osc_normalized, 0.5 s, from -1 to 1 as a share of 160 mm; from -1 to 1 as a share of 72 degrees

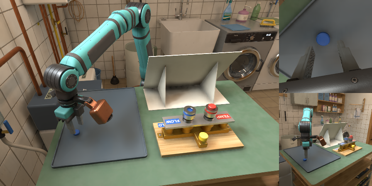R 682 -416 880, 0 0 -100, -90 44 0, 42. Base. Camera 1201 -222 1392, -81 10 -58, 12 99 0

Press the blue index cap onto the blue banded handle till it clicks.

[-0.004, -0.006, 0.004, 0.000, 0.000, 0.000, 0.23, 0.000, 0.000, 0.000]
